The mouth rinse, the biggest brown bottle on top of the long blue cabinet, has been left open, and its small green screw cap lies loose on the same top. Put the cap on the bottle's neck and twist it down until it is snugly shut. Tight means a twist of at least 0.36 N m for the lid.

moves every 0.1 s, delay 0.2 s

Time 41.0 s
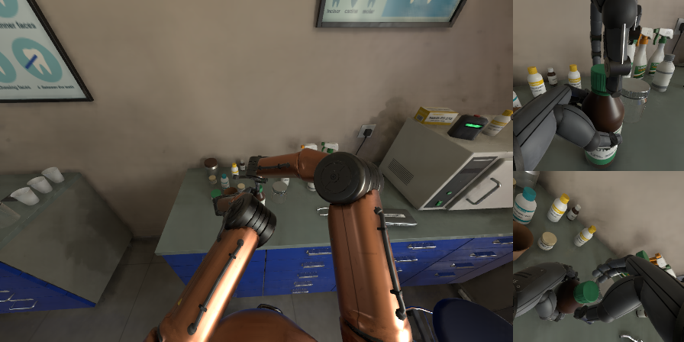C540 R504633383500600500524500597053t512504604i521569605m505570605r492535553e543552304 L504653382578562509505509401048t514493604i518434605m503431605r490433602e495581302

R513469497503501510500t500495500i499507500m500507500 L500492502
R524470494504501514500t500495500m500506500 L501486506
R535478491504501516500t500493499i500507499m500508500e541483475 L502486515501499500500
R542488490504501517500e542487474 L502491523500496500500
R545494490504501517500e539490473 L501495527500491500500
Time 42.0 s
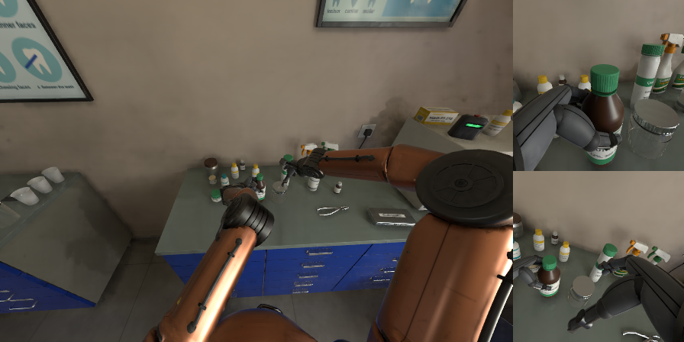C540 R532613376456589513528499596081t512490603i520589604m505589605r492534555e573539282 L505648399574562525524509403048t513493604i518434605m503431605r490433602e495582303

R523499495503501509500 L502499530501481500500
R515499496502500506500 L502500530501481501500e501525504
R507499498 L502503526500482501500e498527505
R503500499 L503506520500485500500
L501510512501491500500
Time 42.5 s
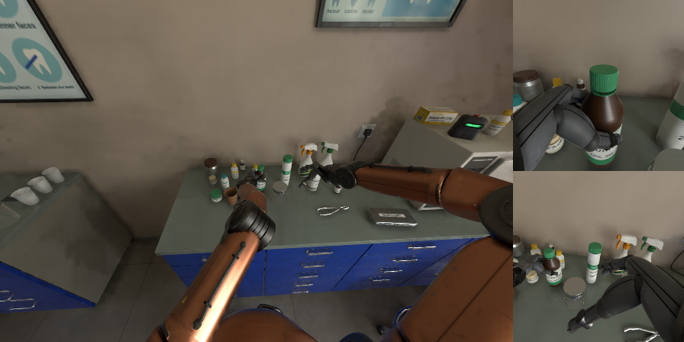C540 R547612373439577519529500596081t512490603i520589604m505589605r492534555e591546274 L506649416561562549557509418048t513493604i516433605m503431605r489433602e495591304

L500509505
L500506501
hold
Lt501459488
hold
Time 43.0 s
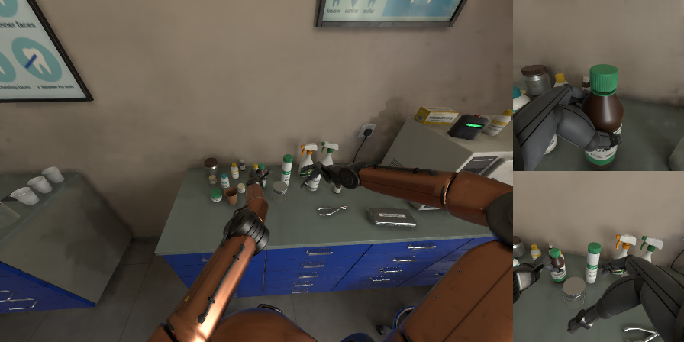C540 R547612372438577518529500596081t512490603i520589604m505589605r492534555e593547273 L507653423553562558568510427048t513493604i516433605m503431605r489433602e493601306

hold
hold
Lt499478497i500513498m500507498r500504500
Lt501500500i500501500m500501500r500501500
Lt500502500i500498500m500498500r500498500
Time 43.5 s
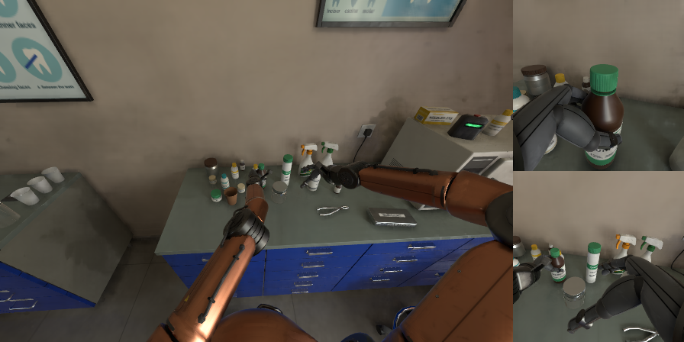C540 R547612372438577518529500596081t512490603i520589604m505589605r492534555e592547273 L507653423553562558568510427048t513493604i516433605m503431605r489433602e493601306

Lt500503500i500496500m500496500r500496500
Lt499508500i500490500m500490500r500490500
Lt499518498i500480499m500480500r500478500
Lt500514498i501480497m500484500r500482500
Lt500507499i501489498
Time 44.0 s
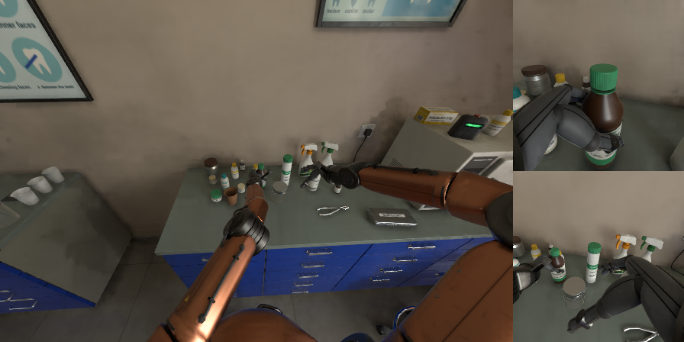C540 R547612372438577518529500596081t512490603i520589604m505589605r492534555e592547273 L507653423553562558568510427059t513499604i517427605m503426605r489428602e493601306

Li501499500m500498500
L499499499t500499501
L496495496
L493490492e514490493
L488483485e523485486
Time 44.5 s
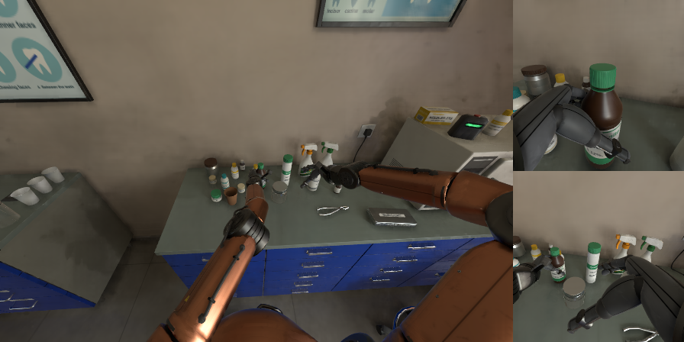C540 R547612372439577518529500596081t512490603i520589604m505589605r492534555e593547273 L507653423553562557568510427081t513512603i518410604m503410606r489411602e493601306

L482477480e525479482
L479469477e521472483
L478465476e516467483
L479463477e510465485
L481464479e505466486
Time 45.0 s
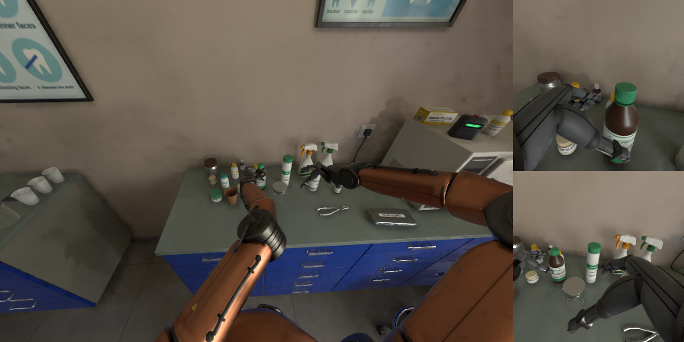C540 R547612372438577518529500596081t512490603i520589604m505589605r492534555e592547273 L499643414553562558567510427081t513511603i518411604m503410606r489410602e503591299

L484468483e501470489
L488473487e499475491
L492481492e498482494
L495488495e498488496
L498493497e499494498
